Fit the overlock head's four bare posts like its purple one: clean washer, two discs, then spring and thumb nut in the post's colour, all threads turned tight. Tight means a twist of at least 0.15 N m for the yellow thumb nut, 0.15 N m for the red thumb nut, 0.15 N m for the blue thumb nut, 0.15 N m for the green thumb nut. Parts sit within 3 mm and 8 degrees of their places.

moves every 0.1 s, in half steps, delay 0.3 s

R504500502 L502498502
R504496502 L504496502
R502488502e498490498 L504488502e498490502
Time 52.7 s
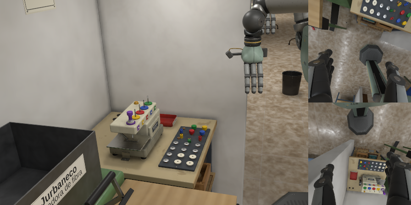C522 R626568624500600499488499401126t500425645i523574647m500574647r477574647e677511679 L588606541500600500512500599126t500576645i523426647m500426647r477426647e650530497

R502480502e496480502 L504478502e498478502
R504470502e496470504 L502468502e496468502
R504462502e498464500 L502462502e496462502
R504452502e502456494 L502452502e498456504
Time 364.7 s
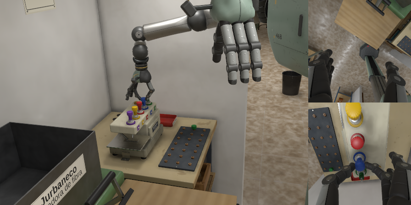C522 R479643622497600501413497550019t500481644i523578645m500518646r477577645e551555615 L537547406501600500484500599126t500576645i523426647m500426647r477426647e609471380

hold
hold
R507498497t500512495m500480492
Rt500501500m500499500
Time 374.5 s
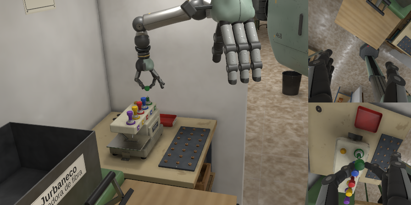C522 R484634636501600500600499499020t500480644i523584643m500518646r477578645e550541618 L537547406501600500484500599126t500576645i523426647m500426647r477426647e609471380

R504518499
R504508497
R506506497
R506504497
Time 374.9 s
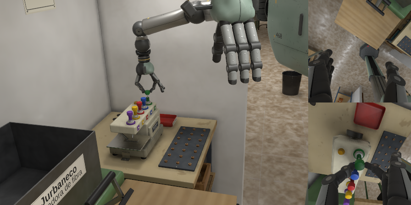C522 R483640636502600492600498500020t500480644i523584643m500518646r477578645e546546613 L537547406501600500484500599126t500576645i523426647m500426647r477426647e608471380

R504504497
hold
hold
hold
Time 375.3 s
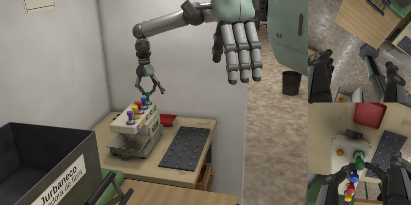C522 R484642636501600492600499500020t500480644i523584643m500518646r477578645e546547613 L537547406501600500484500599126t500576645i523426647m500426647r477426647e609471380

Rt500511495i500504498m500484494
Rt500504499i500501499m500494499
Rt500499500i500499500m500501500
R505498495502500500500t500501500i500512491m500498500r500525485
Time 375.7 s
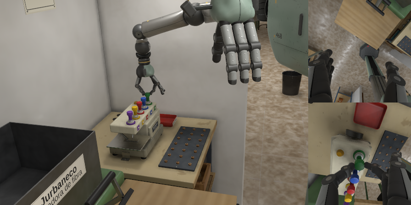C522 R484642636501600492600499500020t500480644i523584643m500518646r477578645e546547613 L537547406501600500484500599126t500576645i523426647m500426647r477426647e608471380

R505498495510500500500t500508498i500514490m500488496r500521488
R503498495515500501500t500514495i500507495m500479492r500511494
R503498495511500502500t500517494i500496502m500477490r500494504
Rr500494505
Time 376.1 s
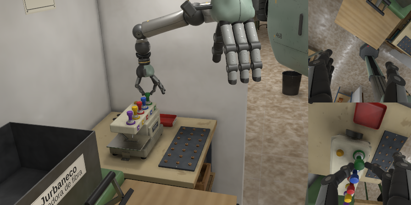C522 R484642636502600495600498499022t500479645i523592637m500518646r477594636e547546614 L537547406501600500484500599126t500576645i523426647m500426647r477426647e609471380

Ri500493504r500493504
Ri500493504r500493504
Ri500493504r500495503
Ri500494503r500494503
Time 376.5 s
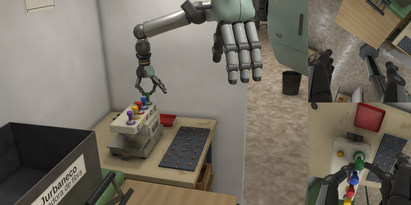C522 R484642636501600500600499499020t500480645i523589639m500517646r477591639e549546616 L537547406501600500484500599126t500576645i523426647m500426647r477426647e609471380

R504498497500504500500i500494503r500494503
R504500497500528500500
R504500497500556500500i500496502r500495502
R504500497500580500500
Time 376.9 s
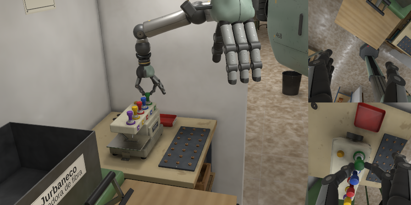C522 R484642636501600500600499498020t500480645i523582643m500517646r477583643e549546616 L537547406501600500484500599126t500576645i523426647m500426647r477426647e608471380

R504500497502594498500
R504500497500600498500
R504500497500602500500
R504500497500604500500e502504502
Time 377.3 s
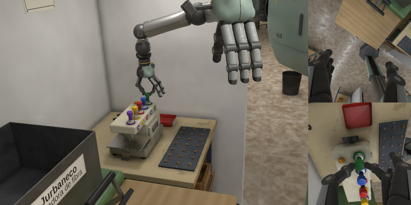C522 R484642636501600499584498446020t500480645i523578645m500517646r477578645e549548615 L537547406501600500484500599126t500576645i523426647m500426647r477426647e608471380

R504500497502604500500
R504500497502604500500
R504500497500602500500
R504500497500602500500
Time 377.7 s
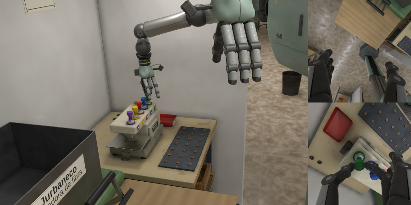C522 R484642636500600498523498403020t500480645i523578645m500517646r477578645e550549616 L537547406501600500484500599126t500576645i523426647m500426647r477426647e609471380

R504500497500602500500
R504500497500602500500
R504500499500602500500
R504500499500602500500
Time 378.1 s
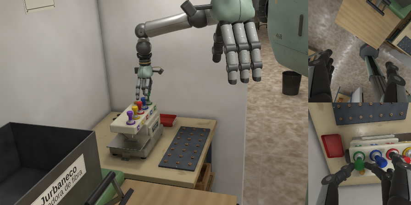C522 R484642636499600498449498414020t500480645i523578645m500517646r477578645e552551617 L537547406501600500484500599126t500576645i523426647m500426647r477426647e609471380

R504500499500602500500
R504500499500602500500e500506498
R506502499502604500500
R506500499502602500500
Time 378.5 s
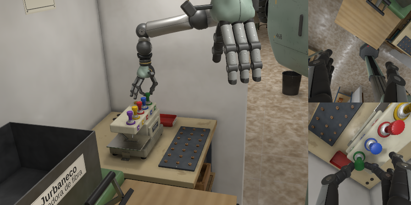C522 R483642636497600499404497473020t500480645i523578645m500517646r477578645e553553618 L537547406501600500484500599126t500576645i523426647m500426647r477426647e609471380

R506500497500602500500
R506502499500602500500
R506500499500604500500
R506500499500602500500
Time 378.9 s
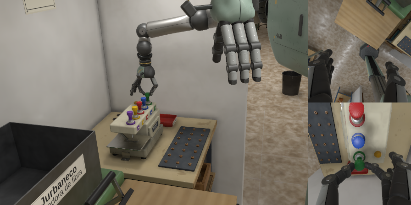C522 R483642636497600501412497548020t500480644i523578645m500518646r477578645e554554618 L537547406501600500484500599126t500576645i523426647m500426647r477426647e609471380

R506502497500596498500t500511496m500482494
R506502497500576498500t500504499m500494498
R506500497500546500500t500499500m500499500
R506502499500492500500m500501500
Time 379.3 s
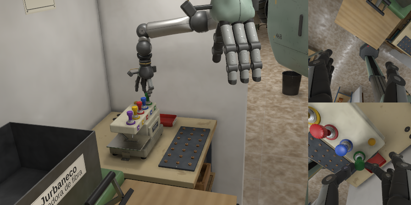C522 R483642636499600502469498595020t500480644i523578645m500518646r477578645e553556616 L537547406501600500484500599126t500576645i523426647m500426647r477426647e609471380

R506502499500442500500t500499500
R506500499500414500500t500499500e496488503
R504498499500398500500t500497500m500502500
R502496498500394502500t500495500m500502500
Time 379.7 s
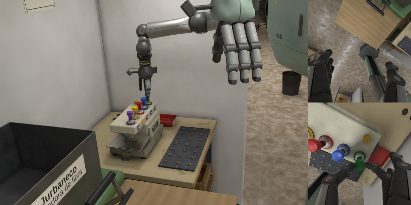C522 R484643636499600501469498595024t500479645i523578645m500521646r477578645e553557616 L537547406501600500484500599126t500576645i523426647m500426647r477426647e609471380

R504496497500394502500
R504496497500394500500t500498500
R502496500500394500500t500499500i500511494m500501500r500511494
R502496500500396500500i500517491r500517491
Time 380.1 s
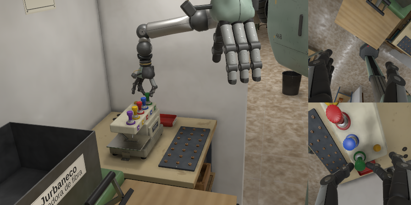C522 R484643636497600501411497546029t500475645i523578645m500523646r477578645e554554618 L537547406501600500484500599126t500576645i523426647m500426647r477426647e609471380

R504496497500394500500t500499500i500515492m500501500r500515491
R504498497500394500500i500512492r500513491
R504496499500394500500i500510492r500510492
R502496498500392502500
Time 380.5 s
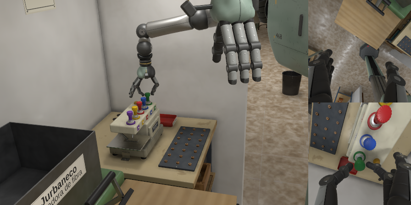C522 R484643636498600499405498469031t500475645i523592638m500524646r477592638e553553618 L537547406501600500484500599126t500576645i523426647m500426647r477426647e609471380

R504498497500394502500r500505496
R504496499500394500500
R504496499500394500500
R502496498500394500500i500501499e484486489
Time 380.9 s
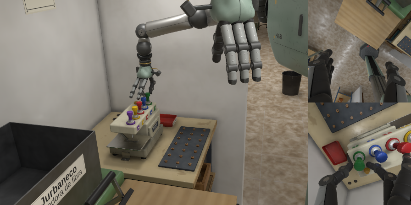C522 R484643636498600498456498410032t500474645i523601630m500524646r477601630e552551617 L537547406501600500484500599126t500576645i523426647m500426647r477426647e609471380

R504498497500394500500
R502496498500394500500
R504496497500394500500
R504496497500396500500
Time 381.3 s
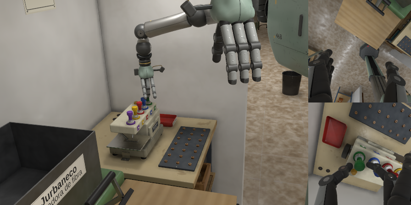C522 R484643636500600498534498406032t500474645i523602629m500524646r477602630e550548616 L537547406501600500484500599126t500576645i523426647m500426647r477426647e609471380

R504498497500396502500
R504498497500394502500
R504496499500392500500
R502496500500396500500
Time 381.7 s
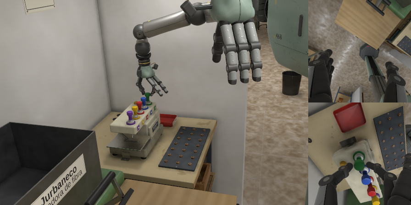C522 R484643635501600499591498458032t500474645i523602629m500524646r477602630e549546616 L537547406501600500484500599126t500576645i523426647m500426647r477426647e609471380

R502496498500396500500t500501500m500499500
R504498497500394500500t500505500m500495500
R504498497500398500500
R504496499500418500500m500495500
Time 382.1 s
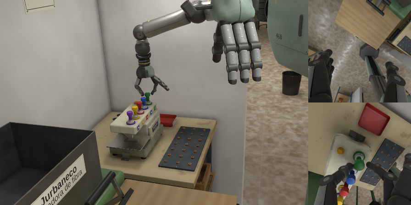C522 R484643636501600500593498536032t500474645i523602629m500524646r477602630e549544616 L537547406501600500484500599126t500576645i523426647m500426647r477426647e609471380

R504496499500440502500t500505500m500495500
R504496499500468502500t500499500m500495500
R504498497500490500500t500503499m500496499
Rt500509497i500496504m500487495r500496503
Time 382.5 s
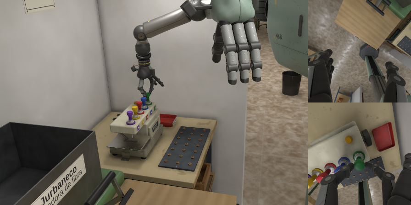C522 R484643636500600501554499584024t500478645i523602629m500519647r477602630e549542617 L537547406501600500484500599126t500576645i523426647m500426647r477426647e609471380

Rt500516495i500494505m500479491r500494505
Rt500517494i500494505m500477490r500494505
Rt500517494i500494505m500477490r500494505
Ri500494505r500494505
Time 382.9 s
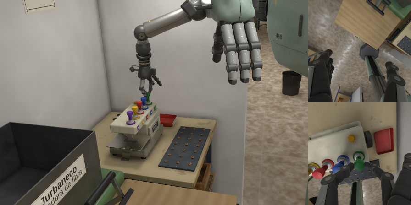C522 R484643636501600501550499587021t500479645i523600631m500517646r477599632e549542617 L537547406501600500484500599126t500576645i523426647m500426647r477426647e609471380

Ri500493505r500493505
Rr500493504
hold
Ri500495503r500495503
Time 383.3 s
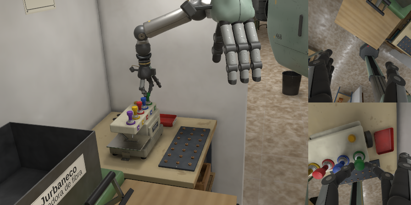C522 R484643636500600501550499587020t500480645i523593637m500518646r477593637e549542617 L537547406501600500484500599126t500576645i523426647m500426647r477426647e609471380

Ri500494503m500476490r500493504
R504496497500514500500
R504496497500542500500i500495503e493502493
R504498497500570500500i500495502r500497501
R504498497500590500500
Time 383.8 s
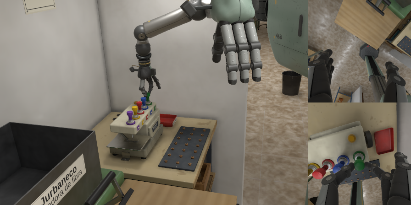C522 R484643636501600501551499586020t500480645i523585642m500517646r477584642e549542617 L537547406501600500484500599126t500576645i523426647m500426647r477426647e609471380

R504498497502602500500r500498501
R504498497502606500500i500498501r500498501
R506498497500608500500
R504498497500606502500
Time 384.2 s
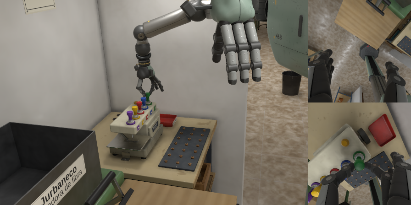C522 R484643636501600500589499546020t500480645i523580644m500517646r477580644e549544616 L537547406501600500484500599126t500576645i523426647m500426647r477426647e609471380

R506498497500606500500
R506498497500606500500
R504498497500606500500
R504498497500606500500
